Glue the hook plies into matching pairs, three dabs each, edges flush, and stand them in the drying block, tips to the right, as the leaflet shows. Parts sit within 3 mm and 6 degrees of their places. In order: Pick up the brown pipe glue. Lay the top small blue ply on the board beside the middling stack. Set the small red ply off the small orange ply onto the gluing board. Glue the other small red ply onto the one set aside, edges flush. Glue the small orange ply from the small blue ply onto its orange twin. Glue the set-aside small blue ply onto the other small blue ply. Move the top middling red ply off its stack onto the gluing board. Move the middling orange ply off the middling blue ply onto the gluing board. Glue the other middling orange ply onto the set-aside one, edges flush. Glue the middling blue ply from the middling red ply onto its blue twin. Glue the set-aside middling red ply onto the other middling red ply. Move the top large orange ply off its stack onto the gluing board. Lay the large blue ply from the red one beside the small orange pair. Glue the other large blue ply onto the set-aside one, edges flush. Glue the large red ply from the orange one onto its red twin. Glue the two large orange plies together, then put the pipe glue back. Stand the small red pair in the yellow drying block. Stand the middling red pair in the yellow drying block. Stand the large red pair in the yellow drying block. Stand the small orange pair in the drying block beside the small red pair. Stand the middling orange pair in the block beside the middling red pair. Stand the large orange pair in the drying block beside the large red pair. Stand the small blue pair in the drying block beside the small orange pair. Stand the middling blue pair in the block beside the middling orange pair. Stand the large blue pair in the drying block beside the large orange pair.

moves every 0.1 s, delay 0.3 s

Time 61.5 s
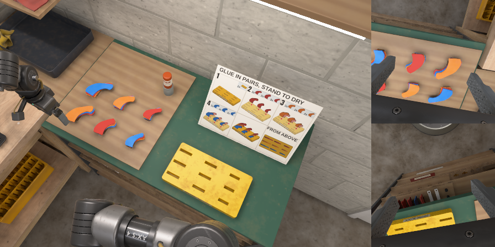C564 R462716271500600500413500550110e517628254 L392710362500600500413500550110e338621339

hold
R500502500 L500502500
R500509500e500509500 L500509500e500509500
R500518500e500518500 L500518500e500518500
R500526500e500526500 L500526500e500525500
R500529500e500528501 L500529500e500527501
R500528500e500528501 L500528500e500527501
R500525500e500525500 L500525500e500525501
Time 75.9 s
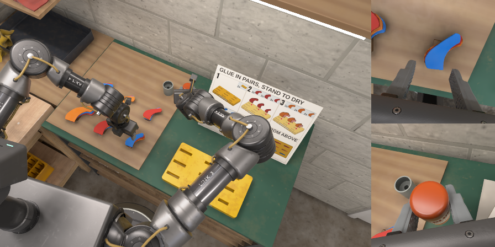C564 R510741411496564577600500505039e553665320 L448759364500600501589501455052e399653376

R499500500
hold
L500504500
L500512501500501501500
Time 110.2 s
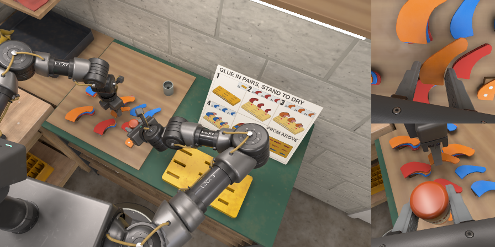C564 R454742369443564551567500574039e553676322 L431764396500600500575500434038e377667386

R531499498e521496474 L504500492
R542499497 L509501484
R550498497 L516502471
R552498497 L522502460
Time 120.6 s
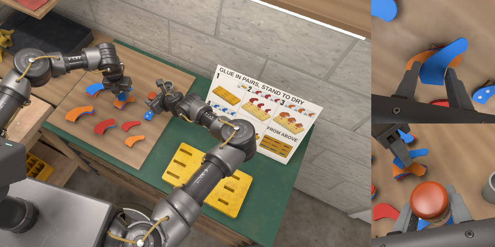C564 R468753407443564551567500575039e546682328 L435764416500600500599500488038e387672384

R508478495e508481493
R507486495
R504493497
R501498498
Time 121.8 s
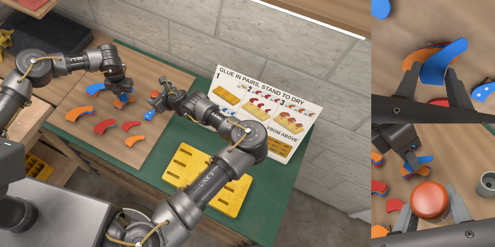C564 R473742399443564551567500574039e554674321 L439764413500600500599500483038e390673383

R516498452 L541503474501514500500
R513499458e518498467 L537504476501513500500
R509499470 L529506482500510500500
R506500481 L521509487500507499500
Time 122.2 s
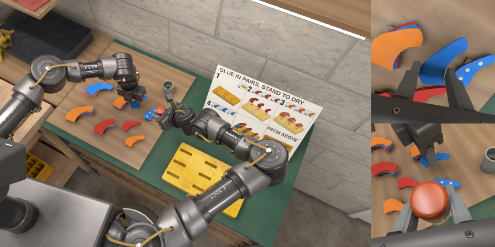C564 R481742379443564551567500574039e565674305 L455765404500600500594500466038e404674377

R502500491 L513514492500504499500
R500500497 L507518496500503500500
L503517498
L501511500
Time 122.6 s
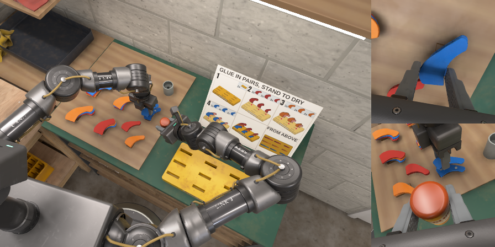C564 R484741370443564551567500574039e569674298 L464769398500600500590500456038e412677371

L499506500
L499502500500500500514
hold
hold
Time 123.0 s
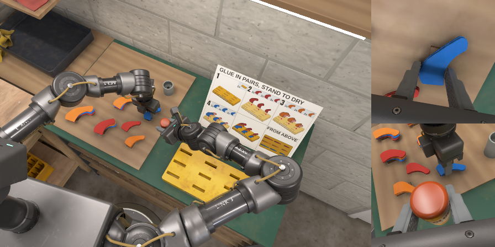C564 R484741370443564551567500575039e569674298 L465773398500600500589500454038e415681370

hold
hold
hold
hold
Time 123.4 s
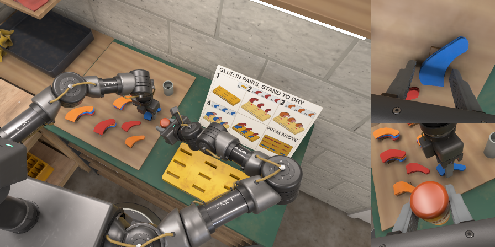C564 R484741370443564551567500575039e569674298 L465774398500600500589500454052e415681369

L499490500
L498480500500500500507
L492473498
L482475494
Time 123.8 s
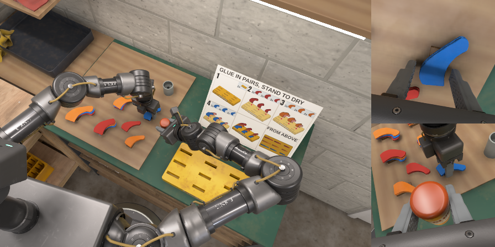C564 R484741370443564551567500575039e569674298 L465773398500600500589500454052e415680370

L466481489500502500500e458476525
L453489486e445481529
L443494483500503500500e438487528
L440497482499503500500e438490523
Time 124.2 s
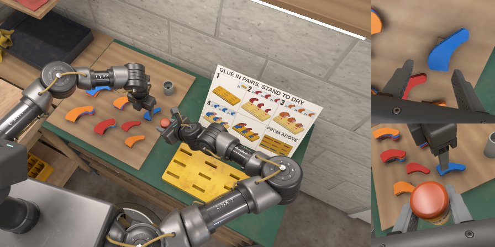C564 R484741370443564551567500575039e569674298 L459764396500600501589500454059e405672376

L440496481499504500500
L441496481499503500500
L445497482499503501500
R500500500 L451498485499502501500
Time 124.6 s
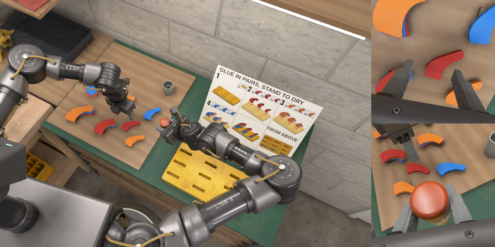C564 R484741370443564551567500575039e569674298 L436761389501600501587500450059e380666385

L463498488499502501500
L476499492
L489500496
hold
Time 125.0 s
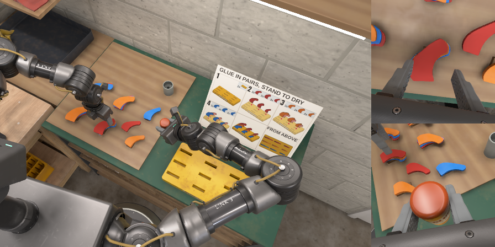C564 R484741370443564551567500575039e569674298 L417760382500600501585500447059e362665388

L500500500500500500500
hold
hold
L499508500
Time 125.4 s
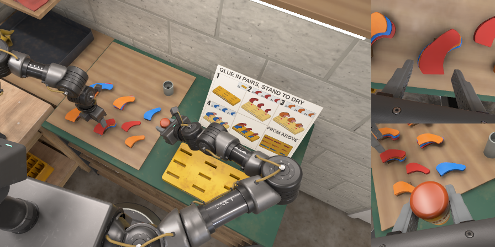C564 R484742370443564551567500575039e569674298 L414760381500600500585500447059e360665388

L500518500
L500526500
L500526500
L499521500
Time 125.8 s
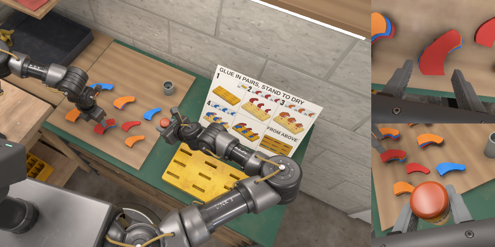C564 R484741370443564551567500575039e569674298 L414763381500600500585500447059e360667388

L499514499
L500506500
hold
hold
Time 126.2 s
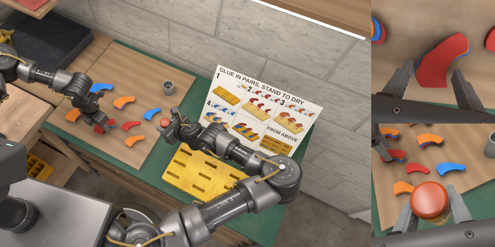C564 R484742370443564551567500575039e569674298 L414772381500600500585500447059e361674388

L500500500500500500481
hold
hold
hold
hold
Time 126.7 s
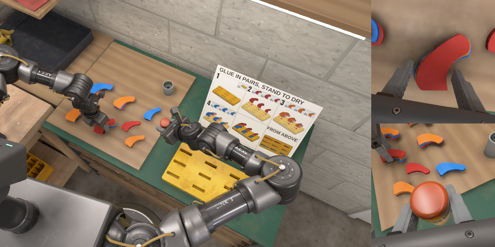C564 R484742370443564551567500575039e569674298 L414772381500600500585500447055e361674388

hold
L500500499500500500493
L500500499500500500504
hold
L500500500
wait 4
L500491500
L500483499e500485499
L502477497500497500500e500481499
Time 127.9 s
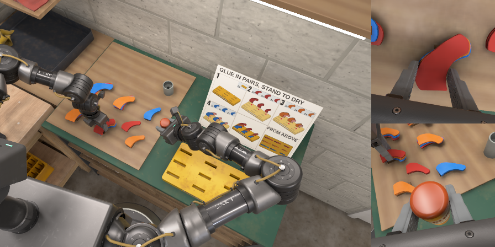C564 R484741370443564551567500575039e569674298 L414772381500600500585500447045e361674388

L505479493500494500500e503484499
L509486488500489500500
L512495485500485500500
L514500481499482500500
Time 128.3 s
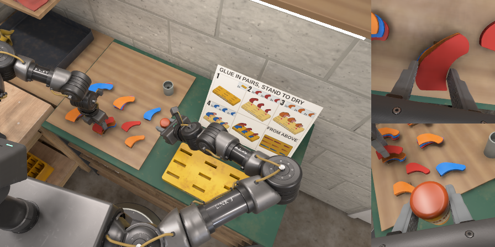C564 R484741370443564551567500575039e569674298 L415765380500600500587500450045e361668388

L515500480499481500500
L515500479500480500500
L515499480500480500500
L514499482500482500500
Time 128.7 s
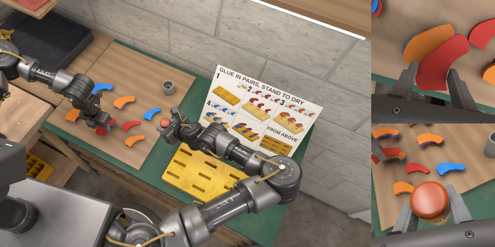C564 R484742370443564551567500575039e569674298 L420764373500600500596500471045e367669388

L511500485500486500500
L508500489500490500500e513496497
L505500493500493500500e509493498
L502499497e506494498
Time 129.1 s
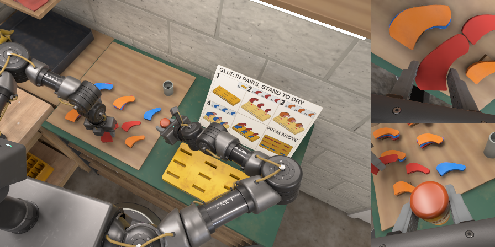C564 R484742370443564551567500575039e569674298 L426764366500600500600500495045e374671387

hold
hold
L500500500
hold
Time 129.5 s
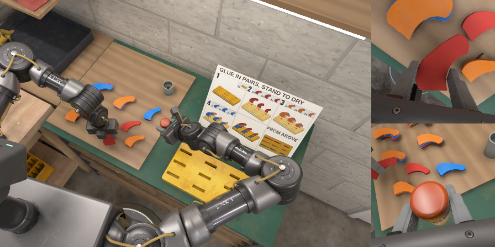C564 R484741370443564551567500575039e569674298 L427764364500600500600500502045e377669386

L500505499
L500514500500499500500
L500523500
L500527500500499500500
L500526500
L500519500
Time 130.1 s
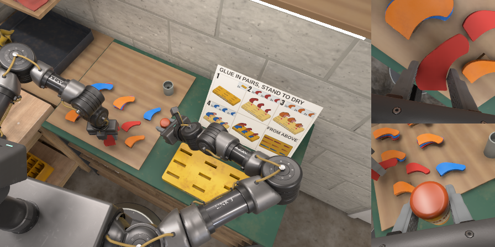C564 R484741370443564551567500575039e569674298 L427768364500600500600500502045e378673386

L500511500
hold
L499501499500500500514
hold
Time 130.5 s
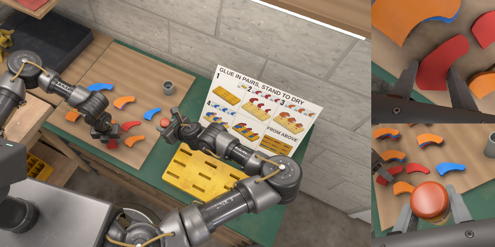C564 R484742370443564551567500575039e569674298 L427776365500600500600500503045e378679386

hold
hold
hold
hold
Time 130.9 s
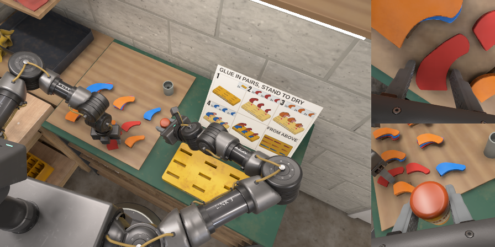C564 R484742370443564551567500575039e569674298 L427777364500600500600500503059e378680386

L500490500
L500480501
L499470501500501500500
L498468503500503500500
L494475506500508500500e492476500
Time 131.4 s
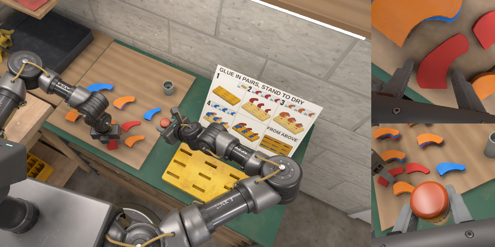C564 R484742370443564551567500575039e569674298 L427773365500600500600500503059e378677386

L492486510500513500500
L489494515500517500500
L487497518500520500500
L486498518500521500500
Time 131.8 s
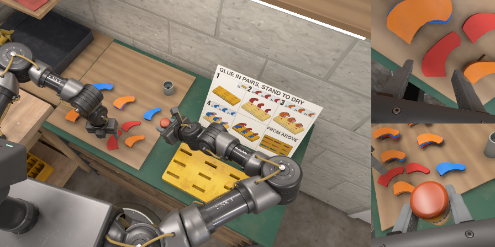C564 R484742370443564551567500575039e569674298 L425764367500600500600500493059e375668387

L486498517500521500500
L487497517500521500500
L487497517500520500500
L487498516500519500500
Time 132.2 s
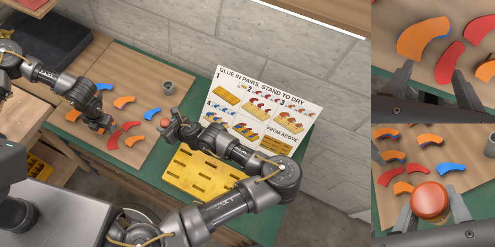C564 R484741370443564551567500575039e569674298 L420762374500600500594500465059e368666387

L489499514500516500500
L492499510500512500500
L495498506500507500500
L498499503500504500500
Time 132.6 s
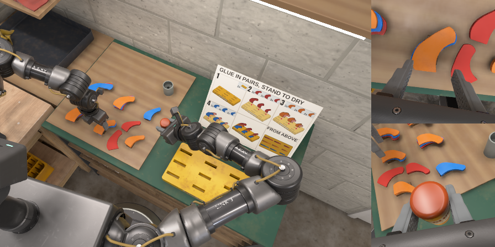C564 R484742370443564551567500575039e569674298 L415762380500600500582500442059e362664388

hold
L500500500
hold
hold
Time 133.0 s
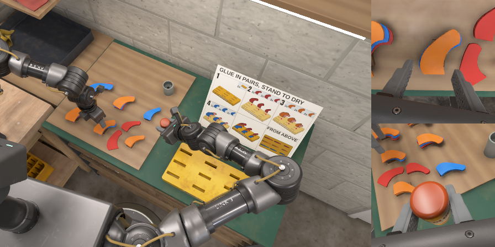C564 R484742370443564551567500575039e569674298 L414761382500600500577500436059e360664388

L500508499
L500517499
L500525499e504516502
L500526500e506517501
L500522500e504514501
L500515500
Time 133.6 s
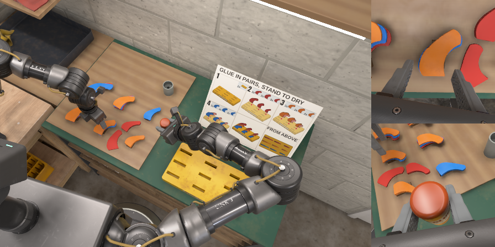C564 R484741370443564551567500575039e569674298 L414766381500600500577500436059e361668388

L500506500
hold
hold
L500500500501500500481
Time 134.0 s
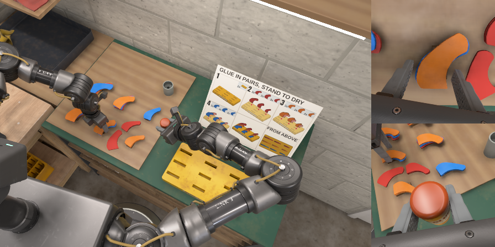C564 R484741370443564551567500575039e569674298 L414773382500600500577500436059e362672388

hold
hold
hold
hold
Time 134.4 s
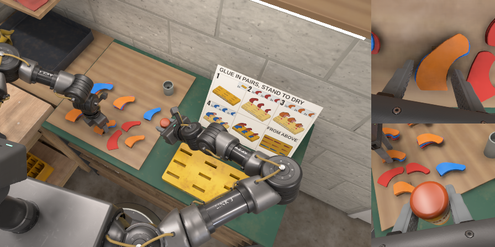C564 R484742370443564551567500575039e569674298 L414774382500600500577500436046e363672388

L500499500500499500493
L500499500500499500504
hold
hold
hold
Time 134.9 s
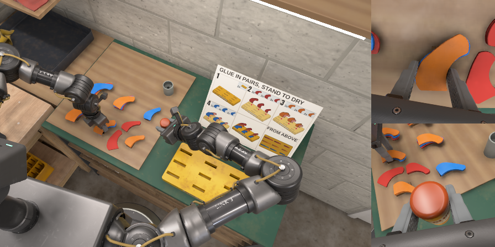C564 R484742370443564551567500575039e569674298 L414773382500600500578500437045e363672388

hold
L499493500
L500485500
L504477502
L509476505499499500500
L519482512499497500500
L529491518500495500500
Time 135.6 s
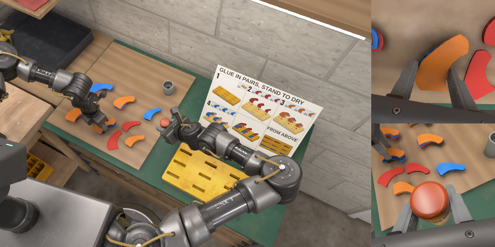C564 R484741370443564551567500575039e569674298 L414769382500600501578500437045e362669388

L538497524500494500500
L543499527500494500500
L545500528501494500500
L544500527501493500500
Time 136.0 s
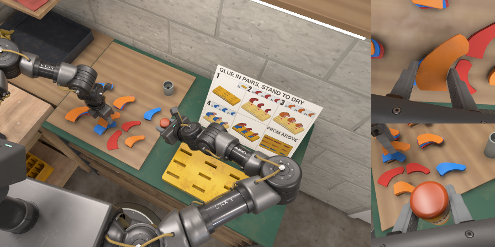C564 R484741370443564551567500574039e569674298 L425764389500600500581500442045e370666387

L538500523501494500500
L531500519501495499500
L522500514501497499500
L514500509500498500500
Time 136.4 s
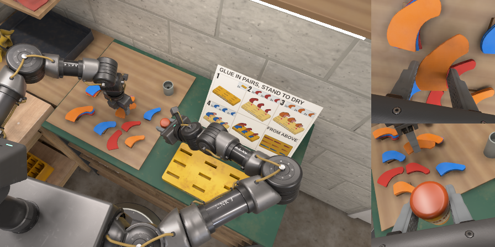C564 R484742370443564551567500574039e569674298 L441764399500600499586500449045e388669383

L507499505500499500500
hold
hold
hold
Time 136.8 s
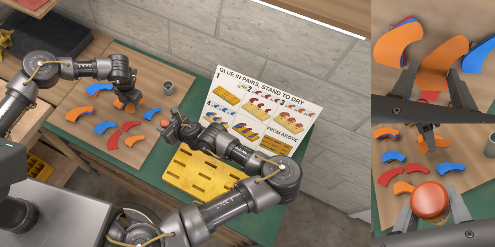C564 R484742370443564551567500575039e569674298 L448763404500600500588500452045e396671380

L499510500
L499519500
L500527499
L500527500
